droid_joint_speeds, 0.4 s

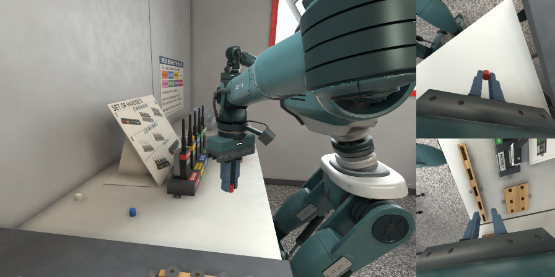R joints 112 88 -92 118 -79 107 -57, 331 -404 252, 0 0 -100, 100 -2 0, 26. L joints 101 66 -113 138 83 -78 28, 304 233 103, 0 0 -100, 69 72 0, 14. Torso joints 341. Base. Camera 288 727 346, 13 -96 -26, -99 -14 2

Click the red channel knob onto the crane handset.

[0.00, 0.00, 0.00, 0.00, 0.00, 0.00, 0.00, 0.76, 0.11, -0.96, 0.33, -0.53, 0.50, -0.08, -0.42, 1.00, -0.001, 0.000, 0.000, 0.000]
